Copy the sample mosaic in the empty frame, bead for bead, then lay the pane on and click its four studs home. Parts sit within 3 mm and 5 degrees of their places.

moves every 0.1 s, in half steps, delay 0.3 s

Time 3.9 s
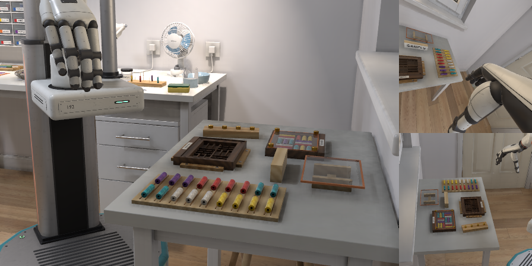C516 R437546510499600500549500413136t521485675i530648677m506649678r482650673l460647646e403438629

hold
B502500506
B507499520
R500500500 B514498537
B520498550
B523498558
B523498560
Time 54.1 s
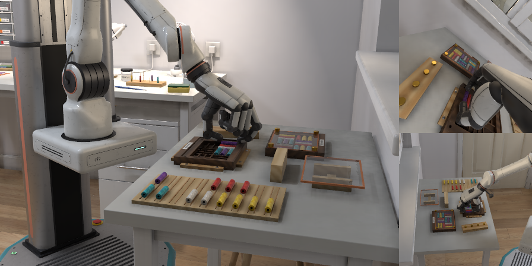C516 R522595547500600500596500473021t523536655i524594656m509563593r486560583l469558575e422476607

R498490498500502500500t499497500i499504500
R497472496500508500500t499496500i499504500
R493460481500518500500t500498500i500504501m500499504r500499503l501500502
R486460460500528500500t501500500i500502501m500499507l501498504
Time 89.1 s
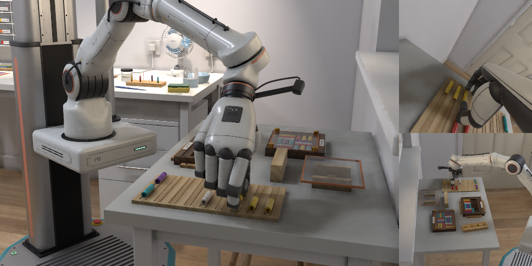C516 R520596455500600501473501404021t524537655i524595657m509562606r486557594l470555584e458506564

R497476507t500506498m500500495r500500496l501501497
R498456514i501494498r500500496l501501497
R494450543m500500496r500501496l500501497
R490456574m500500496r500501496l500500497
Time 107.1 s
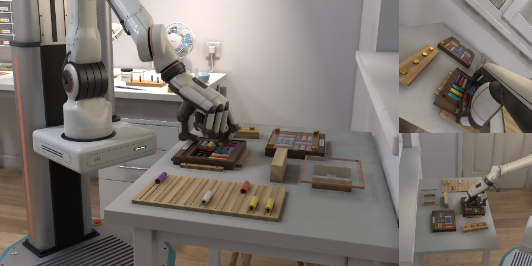C516 R506594539500600500596500471023t524536655i524597657m509563594r486559583l469558576e417475611

R498486428500538500500r500500503l500500502
R498494428498538500500m500500503r500500503l500500503
R496498426498538500500r500500502
R498498426498538500500l501500502
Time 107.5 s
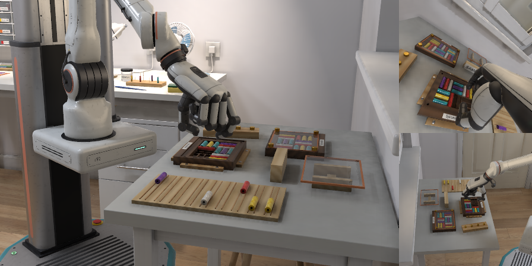C516 R506587529500600501586501450027t523533655i523600656m509562602r486557590l470555581e417475611

R497498424496538503500r500500501
R498498426496538503500
R496500426496538501500
R496500426496538501500
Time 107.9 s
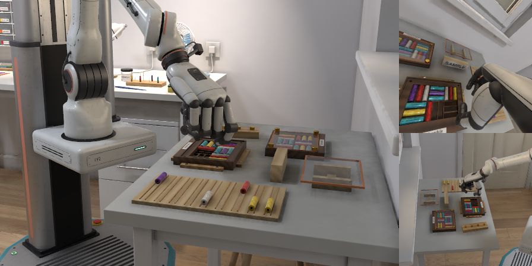C516 R506586512501600502568501427027t523533655i523599656m509562605r486557593l470555584e422476605

R496498426496538503500
R496498426496538503500
R498500426496538503500
R498500426496538503500
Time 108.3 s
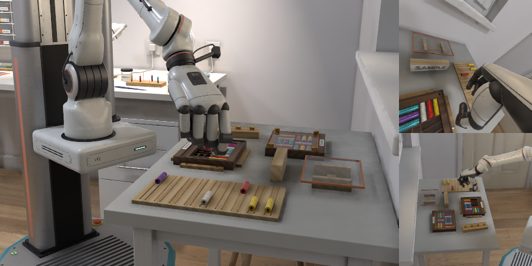C516 R506586496501600502545501411027t523533655i523599656m509562605r486557594l470555584e428478597

R498500426496538503500
R496504426498540500500
R496512430498538500500
R497524434496538503500
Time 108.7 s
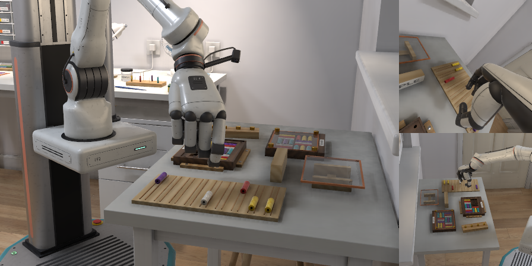C516 R506586480500600501517501402027t523533655i523599656m509562605r486557594l470555584e436483587

R498534442496536503500
R499540466498526502500
R498538486498516502500
R500524498
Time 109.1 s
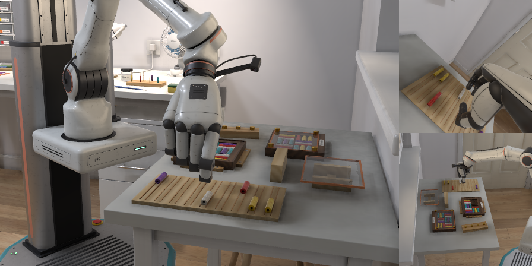C516 R505588464501600501487501401027t523533655i523599656m509562605r486557594l470555584e444491575

R500508500498502500500
hold
hold
Rt501505500i500498500
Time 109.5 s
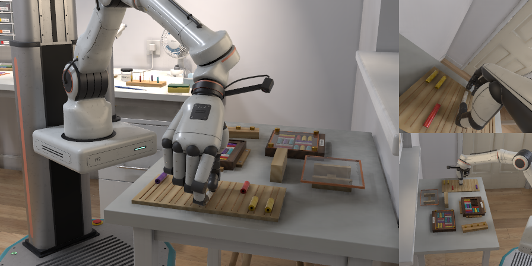C516 R505596459500600501474501403027t523533655i523599656m509562605r486557594l470555584e449497569

Rt501507500i500495500
hold
Ri500495500
Rt500498500i500499500
Rt500501499i501497499m500500498r500500498l500500499
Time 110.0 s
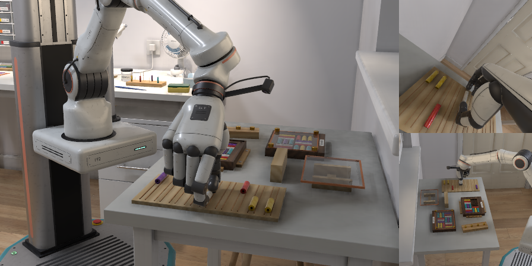C516 R505596459500600500474500404022t524537655i524597656m509562605r486557594l470555584e449497569

R498500502t500504498i501496498m500499495r500500496l501500496
Rt500502499i500498499r500500496
R498496502t500504499i500496499m500500495r500500496l501501496
R498480502500494500500t500505499i500495499m500500495r500500496l501501496
R499464508500488500500i501494498r500500496
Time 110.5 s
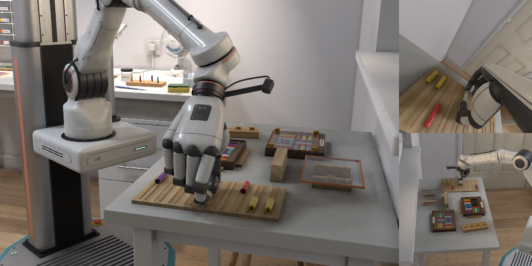C516 R505596459500600500474500404020t524537655i524595656m509562603r486557592l470555583e449497569

R500456526500478500500t500506498m500500496r500501496l500501497
R499460547500468500500t500507498i501493498m500500496r500501496l500501497
R499468561500462498500t500506498i501494498m500500496r500501496l500501497
R499480567500462498500t500507498m500501496r499501497
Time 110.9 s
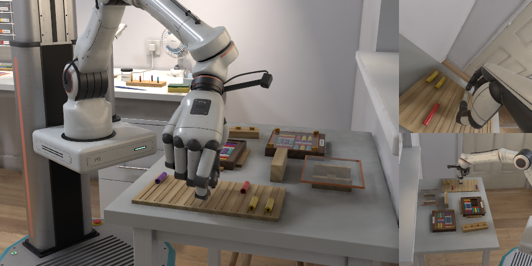C516 R505592460500600500478500402019t524537655i524595656m509561597r486557587l471556577e448495570

R500490569502462500500r499501497l500501498
R502494568502462500500m500502498r499502498
R500496571502462498500m500502498l500501499
R500498571502462498500
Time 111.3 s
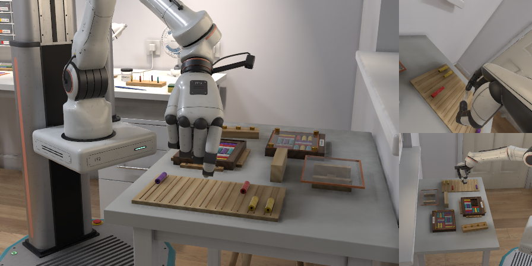C516 R505586472500600499505499400020t524537655i524595657m509562592r486558582l470558574e439486582

R500500571504462499500r500502499
R500500571504462499500
R500498571502462498500
R500498571504462497500
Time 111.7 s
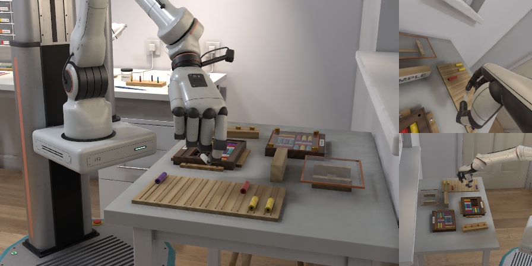C516 R505585487499600499534499406021t524537655i524595657m509564589r486560580l469559573e432480592

R500498573504462499500
R502498572504462499500
R502498570504462497500
R500500571504462497500
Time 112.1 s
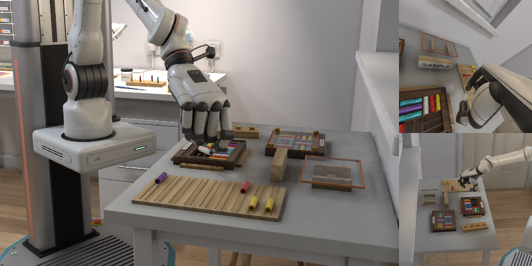C516 R505585502499600499559499419021t524537655i524595657m509564589r486561580l469559572e425477600

R500500571504462497500
R502500570504460499500
R502508568504462499500
R501516563504464499500
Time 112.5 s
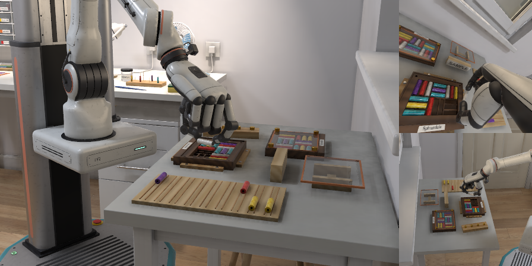C516 R505585518499600498580500440021t524537655i524595657m509564589r486561580l469559572e419476608

R500524544504472499500
R499528524504480499500
R499520508504490497500
hold
